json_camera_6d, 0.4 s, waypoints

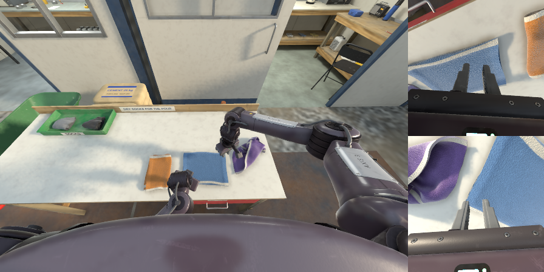R 119 98 755, 4 55 83, -86 45 -26, 22. L -73 219 677, 5 29 96, -91 -38 16, 22. Base. Head 0 54. Camera 1594, 0 -58 -81
{"right": {"position": [0.119, 0.098, 0.755], "rotation": [0.517, 0.705, -0.486, -0.855, 0.449, -0.258], "gripper": 0.022}, "left": {"position": [-0.073, 0.219, 0.677], "rotation": [-0.413, 0.878, -0.244, -0.910, -0.383, 0.161], "gripper": 0.022}, "base": [0.000, 0.000, 0.000], "head": [-0.001, 0.948]}

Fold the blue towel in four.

{"right": {"position": [0.095, 0.076, 0.775], "rotation": [0.283, 0.782, -0.555, -0.959, 0.234, -0.159], "gripper": 0.022}, "left": {"position": [-0.051, 0.217, 0.679], "rotation": [-0.202, 0.946, -0.254, -0.978, -0.180, 0.109], "gripper": 0.022}, "base": [0.000, 0.001, 0.000], "head": [-0.001, 0.949]}
